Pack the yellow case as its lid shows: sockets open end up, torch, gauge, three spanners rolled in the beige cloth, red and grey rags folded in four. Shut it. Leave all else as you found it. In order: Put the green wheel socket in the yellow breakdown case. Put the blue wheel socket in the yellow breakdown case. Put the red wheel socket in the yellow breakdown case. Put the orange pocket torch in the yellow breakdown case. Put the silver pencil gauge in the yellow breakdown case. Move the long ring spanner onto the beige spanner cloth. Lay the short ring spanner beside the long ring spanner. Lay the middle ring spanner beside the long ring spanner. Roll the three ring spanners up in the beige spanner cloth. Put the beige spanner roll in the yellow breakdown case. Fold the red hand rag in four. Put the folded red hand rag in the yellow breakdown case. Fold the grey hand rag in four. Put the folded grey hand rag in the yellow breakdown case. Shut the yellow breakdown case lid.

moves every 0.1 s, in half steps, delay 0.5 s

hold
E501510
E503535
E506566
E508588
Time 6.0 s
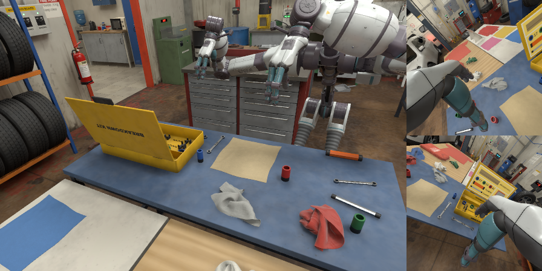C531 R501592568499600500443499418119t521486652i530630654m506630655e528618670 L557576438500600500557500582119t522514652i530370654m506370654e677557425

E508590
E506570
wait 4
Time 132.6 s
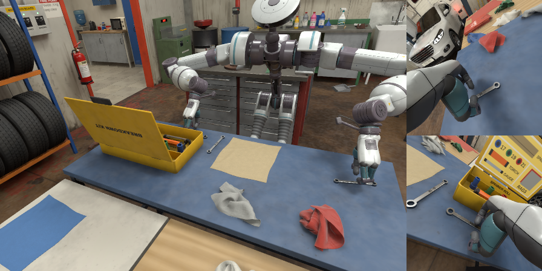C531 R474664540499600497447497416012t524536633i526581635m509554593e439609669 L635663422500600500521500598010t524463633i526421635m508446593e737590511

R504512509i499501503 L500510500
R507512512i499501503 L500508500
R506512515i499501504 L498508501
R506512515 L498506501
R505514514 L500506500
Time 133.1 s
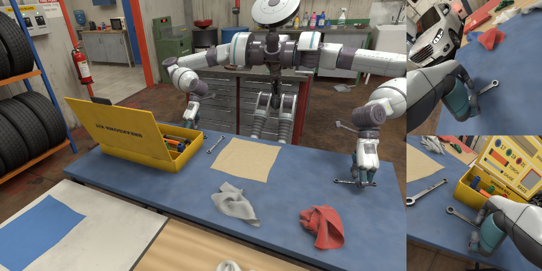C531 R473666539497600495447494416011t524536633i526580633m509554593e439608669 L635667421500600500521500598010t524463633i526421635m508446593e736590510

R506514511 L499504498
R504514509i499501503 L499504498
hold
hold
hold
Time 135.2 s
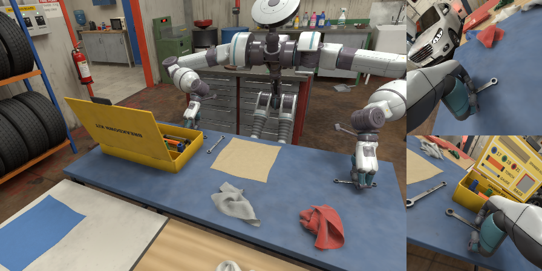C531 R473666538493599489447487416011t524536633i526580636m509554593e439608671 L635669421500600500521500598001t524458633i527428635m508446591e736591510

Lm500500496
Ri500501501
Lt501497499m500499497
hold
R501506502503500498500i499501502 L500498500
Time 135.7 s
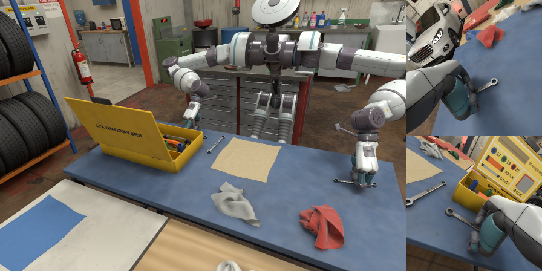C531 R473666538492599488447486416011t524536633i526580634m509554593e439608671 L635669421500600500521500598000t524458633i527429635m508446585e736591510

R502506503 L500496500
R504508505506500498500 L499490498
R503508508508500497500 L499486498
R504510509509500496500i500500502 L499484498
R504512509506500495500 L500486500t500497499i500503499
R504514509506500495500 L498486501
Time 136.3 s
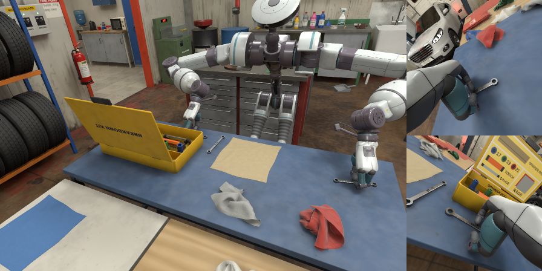C531 R473666538493599488447486416011t524536633i526580634m509554593e439608671 L635669421500600500521500598000t524458633i527429635m508445581e736591510

R504514512509500496500i500499502 L498486501
R504516512509500496500 L499484498
R506518511509500496500 L499486498
R506518511509500496500 L499486498
R504518512509500496500i499499503 L498486501
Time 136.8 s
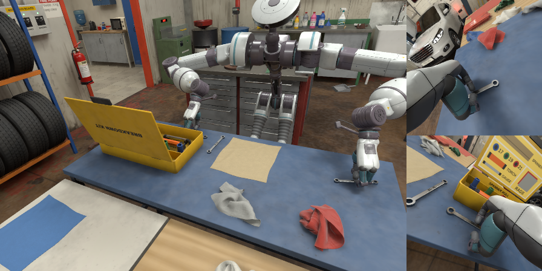C531 R474666539495600492447490416012t524536633i526582635m509554593e439608670 L635666421500600500521500598000t525457633i527429635m508445581e737590510

R503520510508498497500 L500488500
R503520510508498497500 L499492498
L499494498
hold
hold
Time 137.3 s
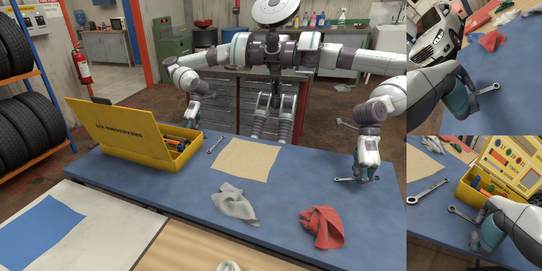C531 R475666541498600496446496416012t524536633i526581634m509554593e439608670 L635663421500600500521500598000t524457633i527429635m508445581e737590510

Ri499500504
hold
Ri499501504
L496500498
hold
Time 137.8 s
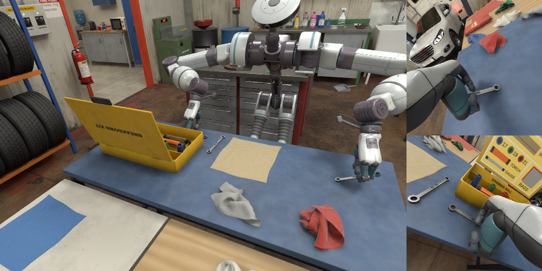C531 R475666542499600498447498415011t524536633i526580634m509554593e439607670 L635661421500600500521500598000t524457633i527429635m508445581e737589511

hold
Ri499502504
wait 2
R502520506t500497500i498506503
R501516504t500493501i498511503
R501510504t500490501i497516502
R500504503t500490502i497520505
R497496500t498490506i496522508
R499490498i496517508
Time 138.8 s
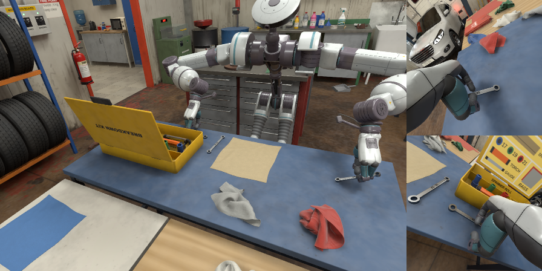C531 R475666542499600498447498415011t524536633i526580635m509554593e439607670 L635661421500600500521500598000t524457633i527429635m508445581e737589510

R499488498t498496504i497515507
R499486498t499498502i498508504
R498484501t500499502i500497501
R498484501i501489498
R497484500i502488497
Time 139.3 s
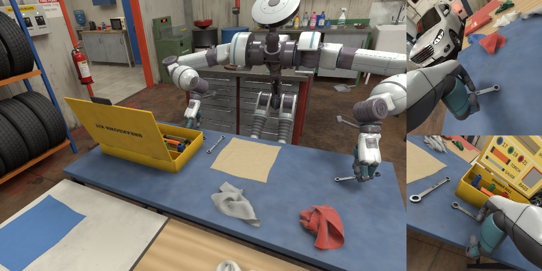C531 R475664543500600499447499415034t523522638i523600641m509554593e439606670 L635660421500600500521500598000t524457633i527429635m508445581e737589510

R498486497
R498490497t501500500
R497492500i500499500
R497492500
hold
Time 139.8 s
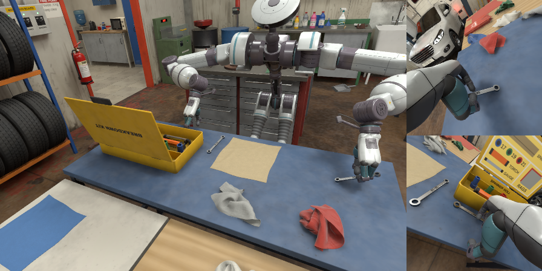C531 R475661543500600500447500415039t522519642i522602645m509554593e439605670 L635661421500600500521500598000t524457633i527429635m508445581e737589510

hold
R500500500
hold
hold
R502504499
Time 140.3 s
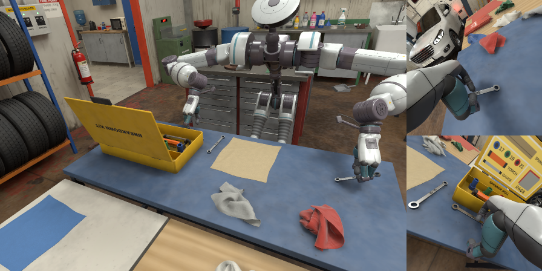C531 R474658542500600500447500415036t523519642i523598643m509554593e438605670 L635661421500600500521500598000t524457633i527429635m508445581e737589510

R502508499
R503514498
R504516495
R504518495
R504516495
R503516498
R503514498 L500500500
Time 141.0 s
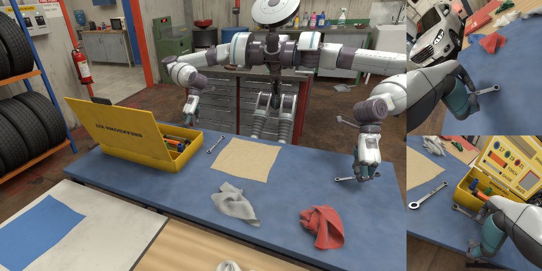C531 R475659542500600500447500415036t523519642i523598643m509554593e438606669 L635661421500600500521500598000t524457633i527429635m508445581e737589510

R502512499
R500508500
R500506500
R500506500
hold
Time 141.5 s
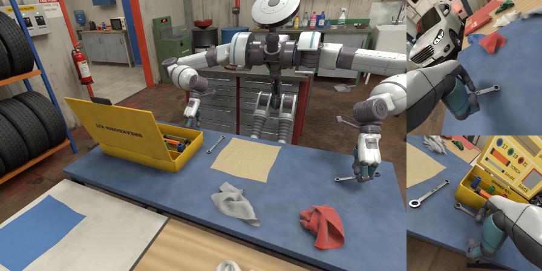C531 R476663541500600500447500415036t523519642i523598643m509554593e439609668 L635661421500600500521500598000t524457633i527429635m508445581e737589510

hold
hold
R500496500 L500504500
R500494500 L500508500
R500490500 L500514500
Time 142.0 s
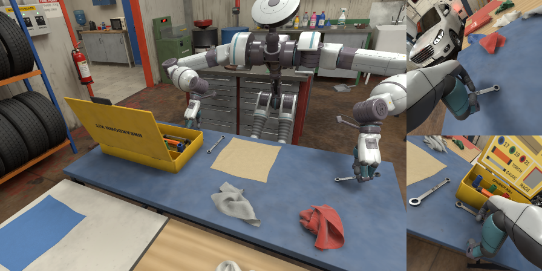C531 R476665541500600500447500415036t523519642i523598643m509554593e439610668 L635661421500600500521500598000t524457633i527429635m508445581e737589510

R501486502 L500518500
R500484503 L500522500
R498482501 L500522500
R495480504500498500500 L501522502
R492480506500496500500 L500520500
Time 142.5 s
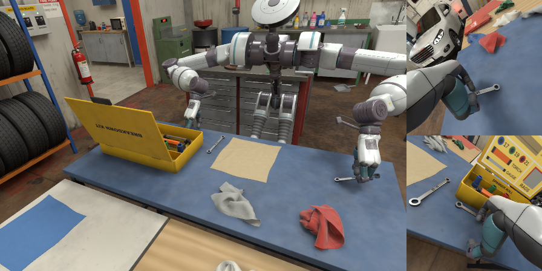C531 R476664541500600500447500415036t523519642i523598643m509554593e439610668 L635662421500600500521500598000t524457633i527429635m508445581e737590510

R490484507500494500500 L500516500
R492490506 L498510501
R495496504 L501508502
hold
hold
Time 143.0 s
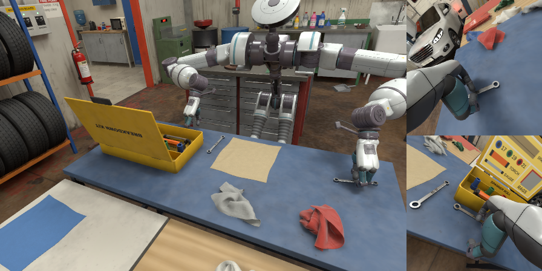C531 R475659542500600500448500415036t523519642i523598643m509554593e439606669 L635668421500600500521500598000t524457633i527429635m508445581e736591510

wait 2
Lt502496499i501505498
Lt503492497i502509496m500500501
Lt503487495i503513493m501500500
Lm500499499
Li502513493m500499498
L498508501
Rt499498503i499502503
Rt499495508i499505509
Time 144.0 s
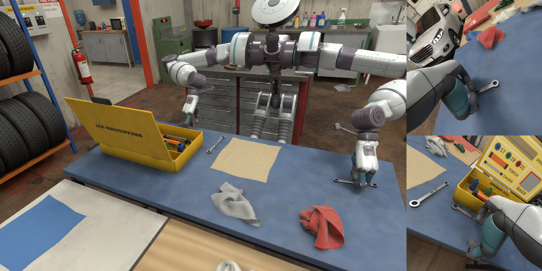C531 R474658543500600500449500414036t523519642i523598643m509554593e439604671 L635668421500600500521500598000t524457632i527429635m508445581e736591510

Rt499494510i499504510 L500506500
Rt498492507i500509507 L500504500
Rt499490504i500509503 L498502501
Rt501489502i500512501 L498498501
Rt499489501i500511500 L500496500
Rt501487500i500511500 L500494500
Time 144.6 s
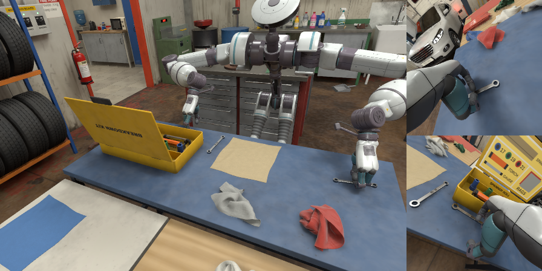C531 R474658543500600500449500414040t522517645i522600647m509554593e439604671 L635668421500600500521500598000t525456633i529429635m509444580e736591510

Rt500487499 L500492500
Rt500488498i500509498 L500492500
Rt500493499i500507498 L500492500
L500492500
L500492500
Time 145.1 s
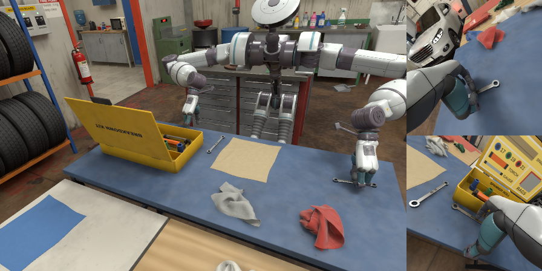C531 R474658543500600500449500414063t522502653i521616655m509554593e439604671 L635668421500600500521500598000t525456633i529429636m509444580e736591510

L500494500
L500494500
L500492500
L500492500
L500492500
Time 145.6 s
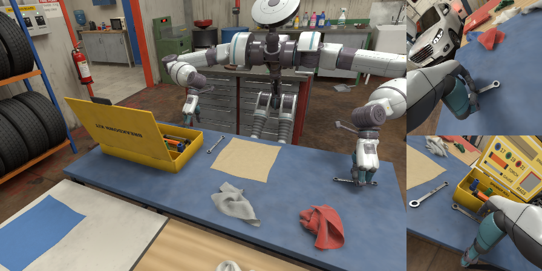C531 R474658543500600500449500414085t521486652i521629653m509554593e439604671 L635666421500600500521500598000t525456633i529430636m509444580e736591510

L500494500
L500494500
hold
hold
hold
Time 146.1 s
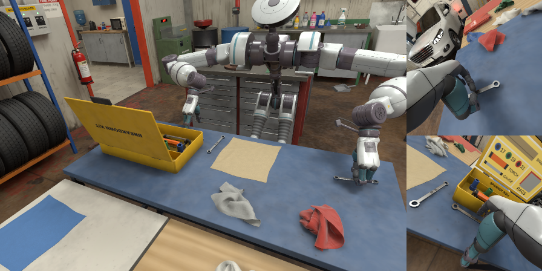C531 R474658543500600500449500414086t521486652i521630652m509554593e439604671 L635664421500600500521500598000t525456633i529430636m509444580e737591510

hold
hold
L501500502
hold
hold
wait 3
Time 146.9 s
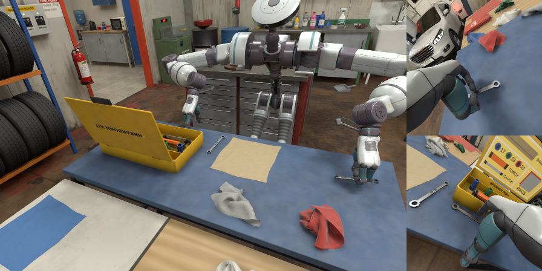C531 R474658543500600500449500414086t521486652i521630652m509554593e439604671 L635663421500600500521500598000t525456633i529430636m509444580e737590510

hold
hold
Lt503487494i501513492m500500499
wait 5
Lt502484491i500510495
hold
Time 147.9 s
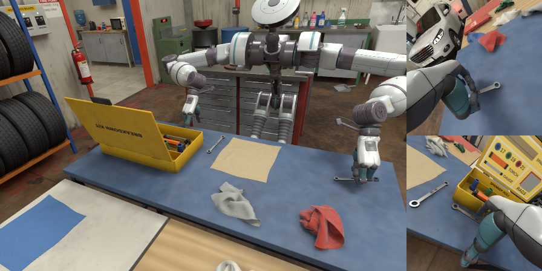C531 R474658543500600500449500414086t521486652i521630652m509554593e439604671 L635663421500600500521500598000t526457634i529430635m509444579e737590510

Lt502483489i500505499
Lt502484490i500503501
hold
hold
Lt502483489i500502502
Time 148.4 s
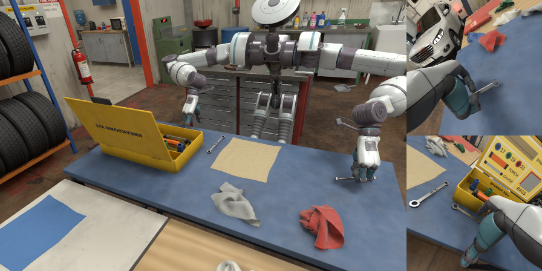C531 R474658543500600500449500414086t521486652i521630652m509554593e439604671 L635663421500600500521500598000t527458636i529436630m509444579e737590510

hold
hold
hold
hold
hold
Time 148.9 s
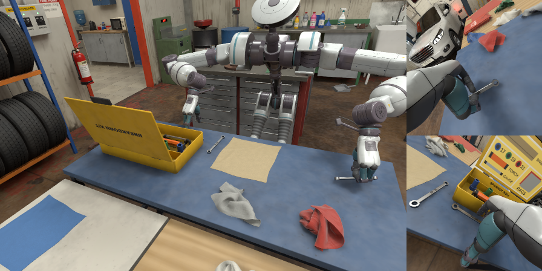C531 R474658543500600500449500414086t521486652i521630652m509554593e439604671 L635663421500600500521500598000t527458636i529436630m509444579e737590510

hold
Lt502483487i500502502
hold
hold
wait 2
Lt502482487i500502503
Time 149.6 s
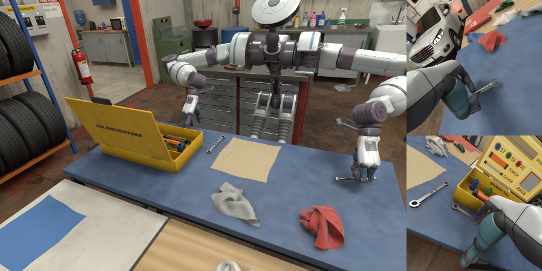C531 R474658543500600500449500414086t521486652i521630652m509554593e439604671 L635663421500600500521500598000t526458636i529436631m509444579e737590510

hold
hold
Lt502482490i502513494
Lt499493500i503518488
Lt498498503
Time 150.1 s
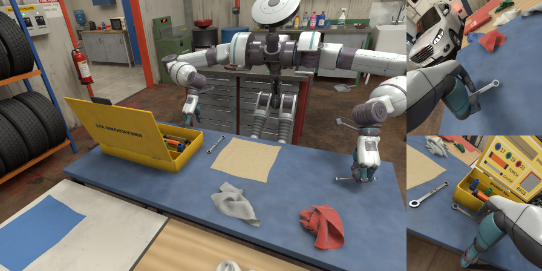C531 R474658543500600500449500414086t521486652i521630652m509554593e439604671 L635663421500600500521500598000t526458636i528435631m509444579e737590510

Lt499497502i502516489
Lt499495500
Li500515490
Lt500493498i500515490
hold
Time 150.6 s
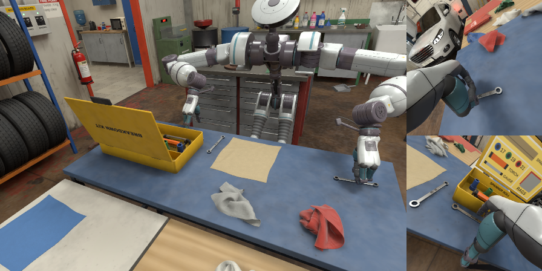C531 R474658543500600500449500414086t521486652i521630652m509554593e439604671 L635663421500600500521500598000t527446627i530431638m509444579e737590510

Lt501494498i503514491m500500499
Lt500498501i502510494m500499497
Lt500502502i501506496
Lt499504503i500504497m500500499
Lt500503502m500501504
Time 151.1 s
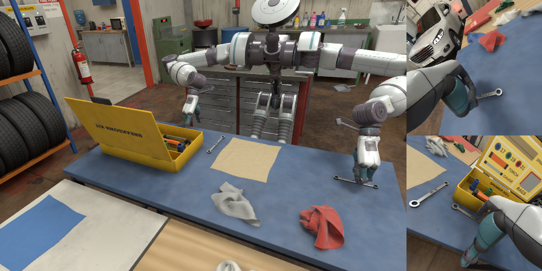C531 R474658543500600500449500414086t521486652i521630652m509554593e439604671 L635663421500600500521500598000t525447629i527432637m509444579e737590510

Li501502498m500502506
Lt500501501m500501506
Lm500501505
Li500502499
Lt500500501
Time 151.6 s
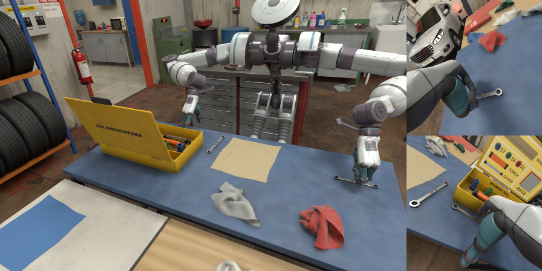C531 R474658543500600500449500414086t521486652i521630652m509554593e439604671 L635663421500600500521500598000t524450631i528434636m509444577e737590510

Lm500500501
hold
hold
hold
hold
hold
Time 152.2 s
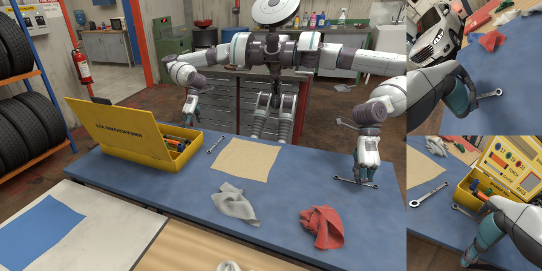C531 R474658543500600500449500414086t521486652i521630652m509554593e439604671 L635663421500600500521500598000t524451632i528434636m509446585e737590510

hold
hold
hold
hold
hold
hold
hold
hold
hold
hold
hold
hold
hold
hold
hold
hold
hold
hold
hold
hold
hold
hold
hold
hold
hold
hold
hold
hold
hold
hold
hold
hold
hold
hold
hold
hold
hold
hold
hold
hold
hold
hold
hold
hold
hold
hold
hold
hold
hold
L500502500e499494498
L500500500
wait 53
R500502500 L500502500
Re501494502 Le500498500
R500502500e503488500 L500502500e497490500
Re504482502 L500502500e496478498
R501504502e504480502 Le495472496
Re504478502 Le495470496
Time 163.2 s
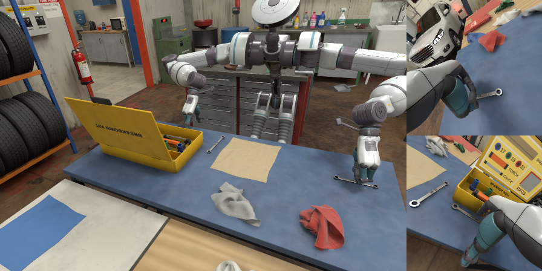C531 R474658543500600500449500414086t521486652i521630652m509554593e439604671 L635663421500600500521500598000t524451632i528434636m509446585e737590510

Re506478501 Le493472498
Re506476501 Le493468498
Re506476501 Le493468498
R503500500e506480501 L500500500e493472498
R500498500e506484501 Le494478499
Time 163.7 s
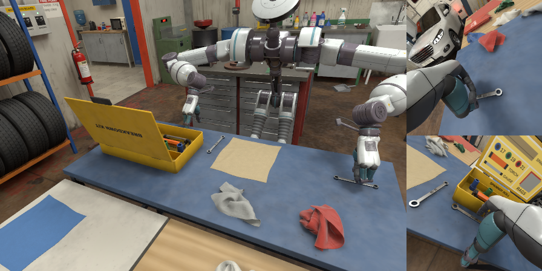C531 R474658543500600500449500414086t521486652i521630652m509554593e439599671 L635664421500600500521500598000t524451632i528434636m509446585e736584510

R500498500e503490500 L500498500
hold
hold
hold
R500498500
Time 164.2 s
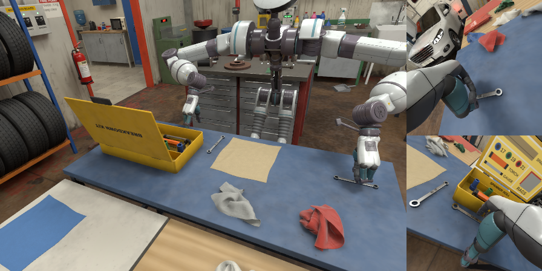C531 R474658543500600500449500414086t521486652i521630652m509554593e441594672 L635663421500600500521500598000t524451632i528434636m509446585e734577509

hold
hold
hold
hold
hold
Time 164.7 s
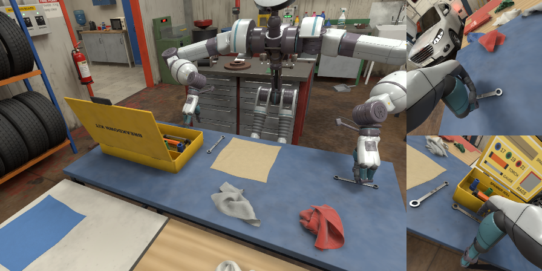C531 R474658543500600500449500414086t521486652i521630652m509554593e441594672 L635663421500600500521500598000t524451632i528434636m509446585e734577509

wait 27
R500502500 L501502502500506500500
R500504500 L501504502500514500500t500502500i500498499m500500502
R500506500 L504506502500522500500t500508501i499492499m500501504
R500508500 L504506502500528500500t500512503i499488500m500502505
R500510500 L505508504500524500500t500510501i499489500m500501505
R500510500 L504510502500518503500m500499504
R500508500 L501514502
R500508500 L500514500500504500500
R500510500 L498514501
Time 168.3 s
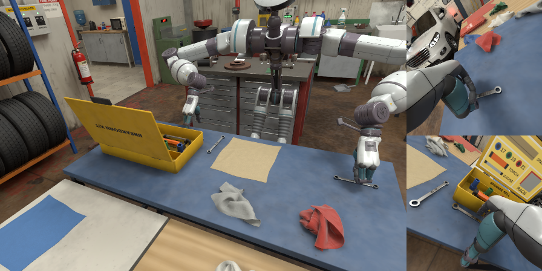C531 R474659543500600500449500414086t521486652i521630652m509554593e441594672 L635664422501600500532500595000t524455633i527429635m509446588e735576511

R500510500 L500514500
R500508500 L500514500
R500508500 L500512500
R500508500i501499501 L500510500
R500506500 L500508500
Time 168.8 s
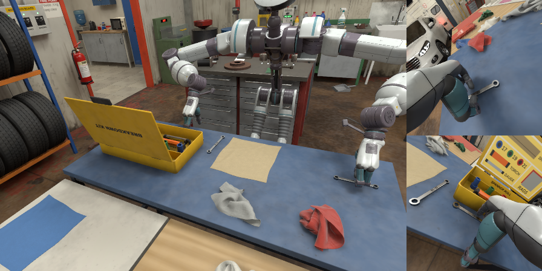C531 R474661543500600500449500414086t521486652i521630652m509554593e441595671 L636667422500600500543500590009t524463633i526421635m509446592e736577511

hold
Li499500501
hold
Ri499502499 Li499500502
hold
